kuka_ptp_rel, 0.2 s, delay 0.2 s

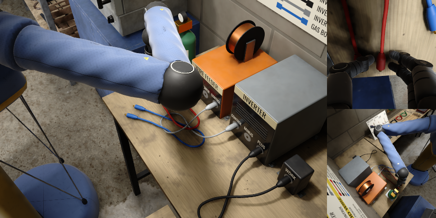R joints 67 75 -82 124 -76 -9 -13, 540 -422 25, 2 12 -99, -86 50 4, 34, tips 0 -29 177, 15 27 178, -15 28 178. Torso joints 773. Base. Camera -212 -1103 1011, 51 42 -75, 59 -80 -6

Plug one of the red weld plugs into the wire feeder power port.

GRIP(24.7)
SET_thumb({thumb_x 0.0, thumb_y 5.2, thumb_z 0.0})
SET_index({index_x 0.0, index_y -4.6, index_z 0.0})
SET_middle({middle_x 0.0, middle_y -5.6, middle_z 0.0})
